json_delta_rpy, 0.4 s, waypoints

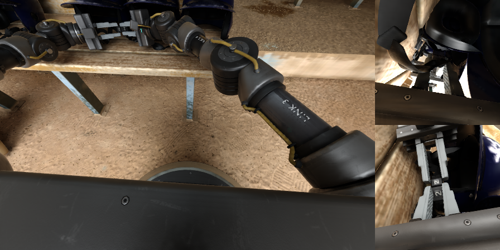R 719 301 55, 34 92 -18, 28 9 96, 18. L 709 335 56, 47 -88 -8, 30 7 95, 22. Head 4 59. Camera 118 5 323, 51 3 -86, 7 -100 0

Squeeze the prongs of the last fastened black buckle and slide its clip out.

{"right": {"position": {"x": 1.2, "y": -1.7, "z": -0.5}, "rotation": {"roll": 0.2, "pitch": -0.2, "yaw": -0.8}, "grip": 0.01}, "left": {"position": {"x": -1.1, "y": 4.2, "z": 0.5}, "rotation": {"roll": -0.2, "pitch": 0.1, "yaw": 0.1}, "grip": 0.00}}
